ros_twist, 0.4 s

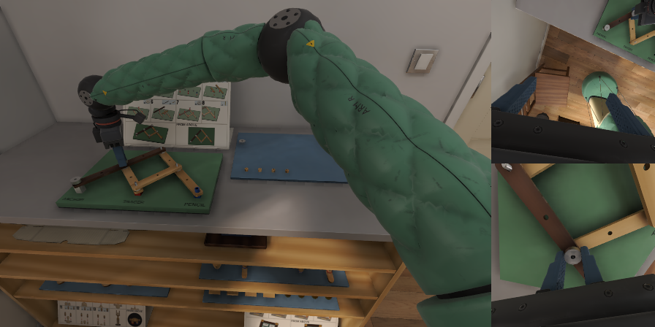R 783 310 67, 0 1 -100, -94 -33 0, 25. L 548 543 485, 0 0 -100, 0 -100 0, 110. Base. Head -6 34. Camera 149 -2 465, 82 -10 -57, -11 -99 1

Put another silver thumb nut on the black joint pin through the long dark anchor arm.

right_twist: {linear: {x: 0.001, y: 0.000, z: 0.000}, angular: {x: 0.00, y: 0.00, z: -0.76}}
right_gripper: {position: 0.000}
left_twist: {linear: {x: 0.000, y: 0.000, z: 0.000}, angular: {x: 0.00, y: 0.00, z: 0.00}}
left_gripper: {position: 0.110}
cmd_vel: {linear: {x: 0.000, y: 0.000}, angular: {z: 0.000}}
head: {pan: 0.00, tilt: 0.00}
